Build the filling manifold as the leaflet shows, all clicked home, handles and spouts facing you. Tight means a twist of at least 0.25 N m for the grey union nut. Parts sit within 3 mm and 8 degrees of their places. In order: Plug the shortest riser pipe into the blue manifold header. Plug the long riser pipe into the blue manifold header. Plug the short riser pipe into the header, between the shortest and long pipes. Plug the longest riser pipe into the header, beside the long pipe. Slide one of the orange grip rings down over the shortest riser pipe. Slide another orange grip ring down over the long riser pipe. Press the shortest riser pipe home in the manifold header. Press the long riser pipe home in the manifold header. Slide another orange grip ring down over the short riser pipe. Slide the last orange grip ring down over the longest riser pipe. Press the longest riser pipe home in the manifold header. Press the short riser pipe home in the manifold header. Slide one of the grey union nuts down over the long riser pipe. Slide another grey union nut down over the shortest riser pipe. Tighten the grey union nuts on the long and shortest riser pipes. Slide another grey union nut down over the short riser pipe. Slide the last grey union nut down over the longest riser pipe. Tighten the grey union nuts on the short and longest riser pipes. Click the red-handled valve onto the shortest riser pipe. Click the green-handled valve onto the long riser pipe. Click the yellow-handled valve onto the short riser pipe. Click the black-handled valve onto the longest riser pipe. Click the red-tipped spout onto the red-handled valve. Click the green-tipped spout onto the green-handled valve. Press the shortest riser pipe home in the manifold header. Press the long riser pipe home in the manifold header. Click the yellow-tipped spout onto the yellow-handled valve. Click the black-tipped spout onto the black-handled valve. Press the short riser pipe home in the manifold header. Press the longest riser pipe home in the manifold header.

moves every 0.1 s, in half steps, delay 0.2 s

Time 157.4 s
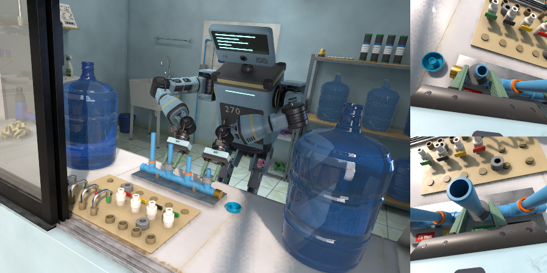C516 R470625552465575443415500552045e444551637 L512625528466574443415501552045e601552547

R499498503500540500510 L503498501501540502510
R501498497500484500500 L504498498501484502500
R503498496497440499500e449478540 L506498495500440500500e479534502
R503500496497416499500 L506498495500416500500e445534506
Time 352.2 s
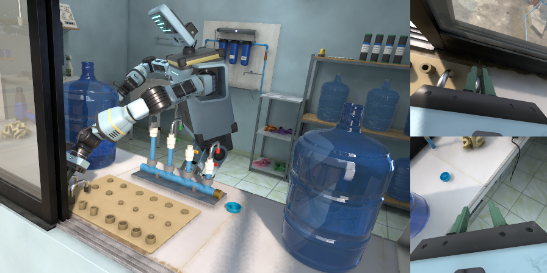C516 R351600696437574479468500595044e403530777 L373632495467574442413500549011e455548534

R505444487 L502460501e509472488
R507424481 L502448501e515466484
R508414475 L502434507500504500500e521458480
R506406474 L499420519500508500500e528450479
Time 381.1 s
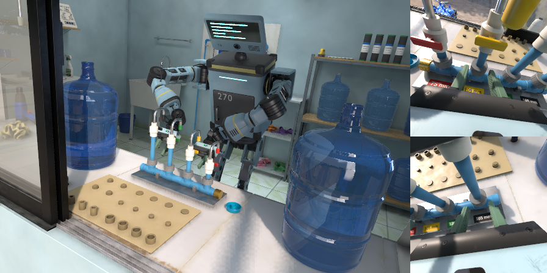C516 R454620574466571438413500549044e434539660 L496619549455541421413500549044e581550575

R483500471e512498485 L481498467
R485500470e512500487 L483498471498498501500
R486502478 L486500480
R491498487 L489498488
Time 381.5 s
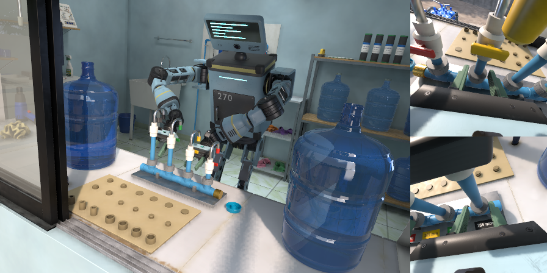C516 R451620568465571438413500549044e436539658 L492619543456540419412500548044e578551576

R497500495 L496502493
hold
hold
R500500500500500500460 L501500502500500500460
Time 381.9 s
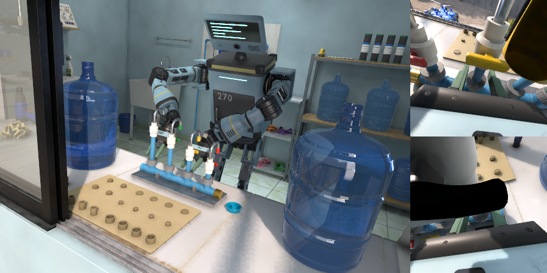C516 R449620565465571439413500549044e437540656 L490619540457539419412500547044e577552577

R500500500500500500460 L500500500500500500460
R500500500500500500460 L500500500500500500460
R500500500500500500470 L500500500500500500473
hold
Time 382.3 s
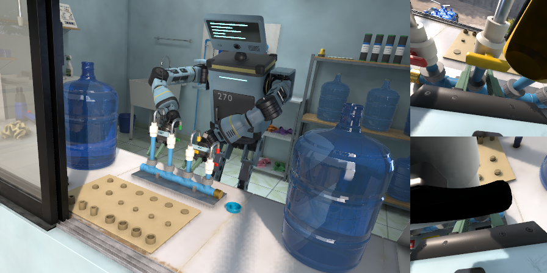C516 R449620565465571438413500549030e437540656 L490619540457539419412500547027e577552577

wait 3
L500498500
R500496500 L500496500503502501500
R500494500 L500494500
R500494500501500502500 L500494500
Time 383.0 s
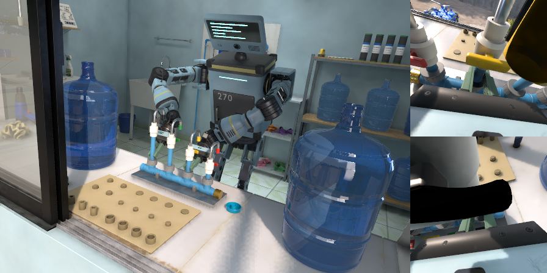C516 R449620565465571439413500549020e437540656 L490619540456540419412500548020e577552577

L500498500500502500500
R500502500 L500500500
R500508500 L500508500
R501514502 L500516500e493504504
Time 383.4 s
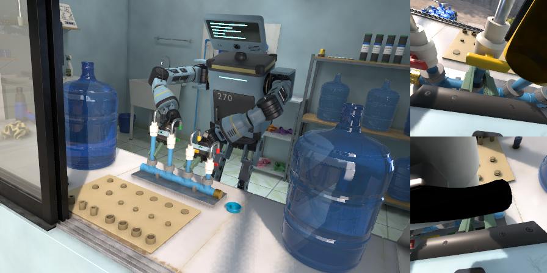C516 R449620565465571439413499549020e437539656 L490619540455540420413499549020e578551576

R501518502 L501516502502500499500
R499522503504500498500 L503522501
R498526501 L503524501
R501528502 L503526501
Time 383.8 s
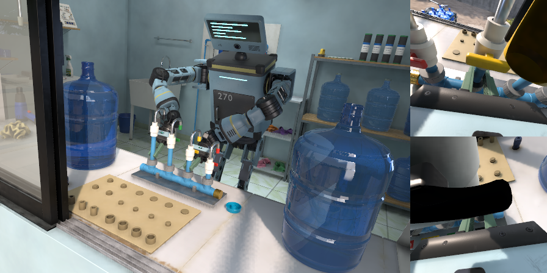C516 R449620565464570438413499549020e438540656 L490619540455539420413500549020e577551576

hold
hold
hold
R501522502504500498500 L503520501
R501516502 L502514499
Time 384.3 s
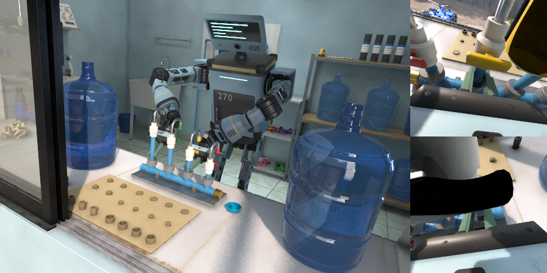C516 R449620565464570438413500550020e438541656 L490619540455539420413500549020e577552577

R501510502 L500510500
R502506499502500499524 L501506502504500500524
Re504494496 L503504501
hold
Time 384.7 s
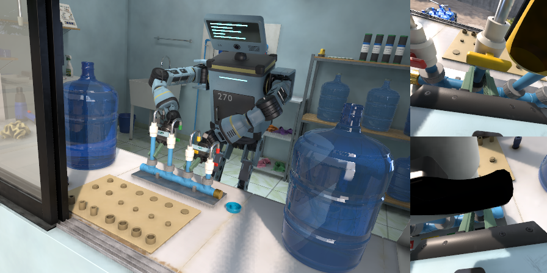C516 R449620565464570438413500550020e437541656 L490619540455539420413500549020e577552576

hold
R500500504
R503502510 L504502507
R509502518 L508502516
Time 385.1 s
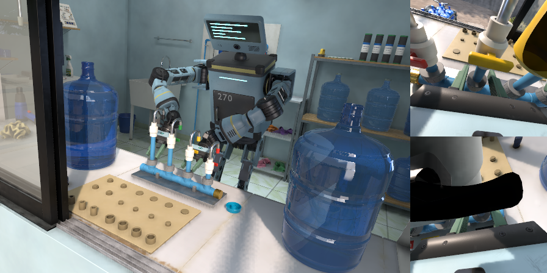C516 R449621565464570439413500550044e438540656 L490620540455540420413499549044e578552576

R518500531 L514502529
R525498545 L522500543e507494496
R529492557 L532494553e512490494
R527482567 L540486556501500497500e522488491
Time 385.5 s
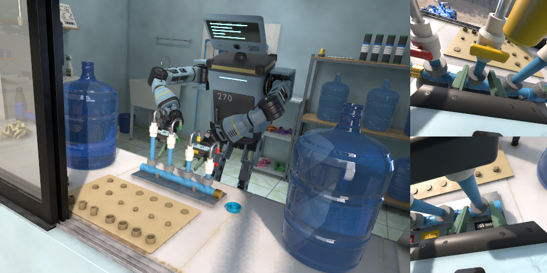C516 R452620570465571439413500550044e436539658 L493620545455541421413499549044e579552575

R509472572502500499500 L554482549504500496500e535480485
R486462570504500498500 L565476535509500495500e549470482
R463458568504500498500 L576474517514500493500e568460479
R448452565504500498500 L586470501518500491500e584450480
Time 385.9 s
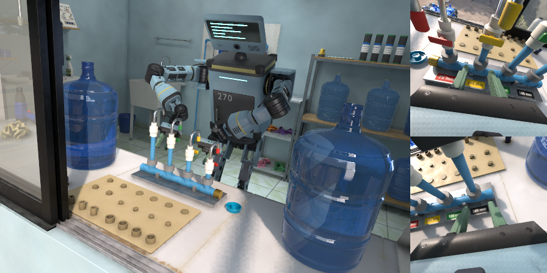C516 R455615585465571439413500550044e430536664 L503616556455543422413499549044e584548573

R442456563504500496500 L591474494521500487500e593448484
R448458556504498496500e464486592 L590472492521500487500e605460494
R460470540 L591472494521500489500e615472502
R473482527 L592472491520500490500e613466510
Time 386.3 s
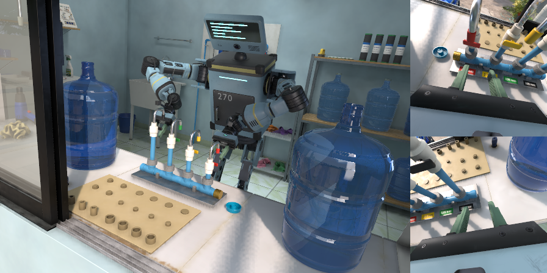C516 R444604599467573441413501549044e420527682 L522609556459557428413500549044e602538569

R488492513 L589476491520500490500e601462518
L578476494518500491500e593476525
L556482496512500492500e572496522
L537488497508500494500
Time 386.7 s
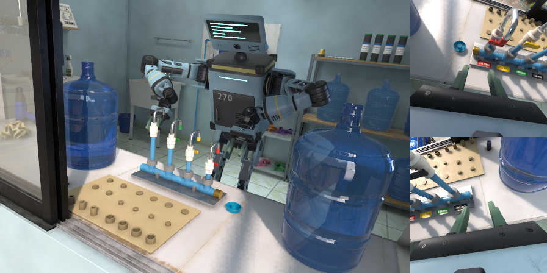C516 R439600604468574441413501549044e417526693 L542603555464570438413499549044e626530571

hold
L504500498
hold
hold
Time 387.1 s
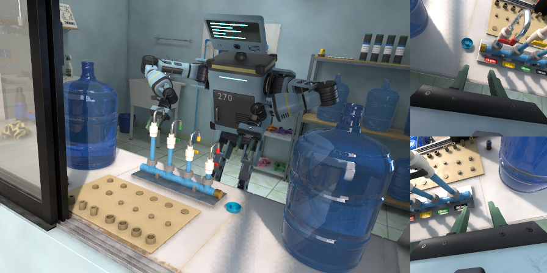C516 R439601604468574441413501549044e417526693 L549601554467574442413500549044e637529574

hold
hold
hold
hold
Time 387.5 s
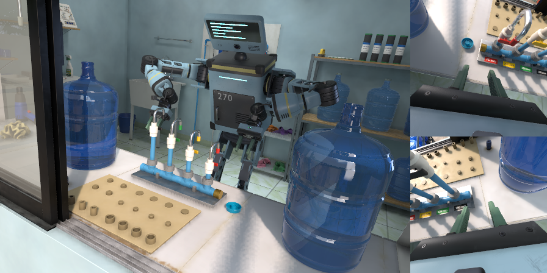C516 R439601604468574441413501549044e417526693 L549601554467574441413500549044e637529575

hold
hold
hold
hold
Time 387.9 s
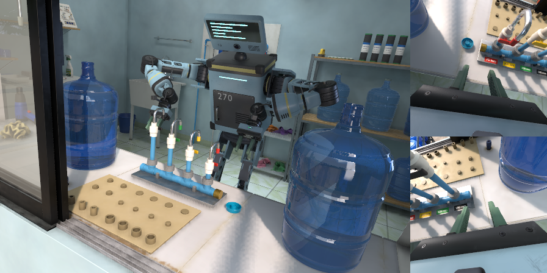C516 R439601604468574441413501549044e417526693 L549601554467574441413500549044e637529574

done
